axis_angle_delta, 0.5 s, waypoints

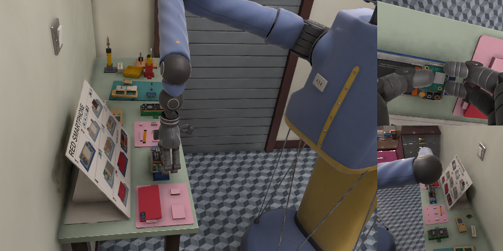R 695 -96 34, 5 6 -100, 9 99 6, 12, tips 0 -19 159, 15 14 159, -15 17 160. Camera 998 709 800, -35 -75 -56, -92 38 7

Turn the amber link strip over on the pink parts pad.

position: -0.1 -0.8 1.6; rotation: 0.94 -0.18 0.27 0.1; gripper: 1.3; thumb: 0.0 -0.1 0.0; index: 0.0 0.3 0.1; middle: 0.0 0.0 0.0
